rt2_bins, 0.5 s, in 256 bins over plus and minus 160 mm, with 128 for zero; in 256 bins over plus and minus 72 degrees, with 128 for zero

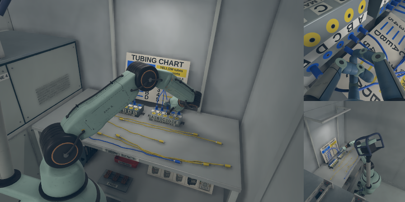R 599 -247 90, 56 60 -57, 45 36 82, 13, tips 0 28 100, 7 1 143, -8 2 143. Base. Camera -447 -423 712, 84 22 -49, 28 -96 4

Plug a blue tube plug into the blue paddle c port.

0 125 125 122 127 127 128 255 128 128 128 128 128 128 128 128 128 128 128 128
